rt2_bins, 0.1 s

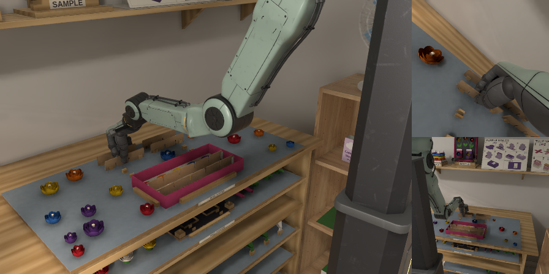R 742 -34 894, 6 -9 -99, 99 -12 7, 0, tips 19 46 149, 31 65 150, 8 65 151, -13 48 79. Base. Camera -256 697 1506, 59 -70 -41, -77 -64 0

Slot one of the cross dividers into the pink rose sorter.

0 128 128 129 128 128 128 255 128 132 127 128 126 127 128 126 127 128 128 127 128 128 128
